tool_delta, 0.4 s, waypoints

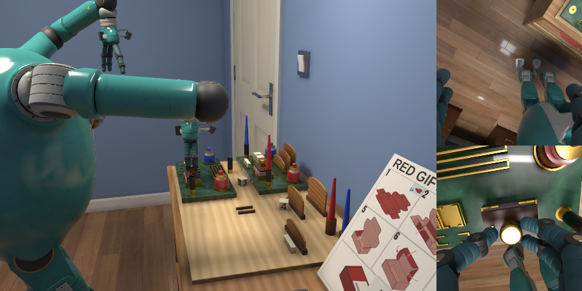R -97 411 1085, 0 100 0, 9 0 -100, 25, tips 0 -21 145, 12 20 146, -12 21 146. L -392 124 1352, 0 100 -1, 62 -1 -78, 126, tips 0 75 145, 12 -74 147, -12 -74 147. Base. Camera 507, -1 31 95, 100 3 0

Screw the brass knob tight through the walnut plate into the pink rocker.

R502500500500500571489t500505500i500493500m500495500 B500500500
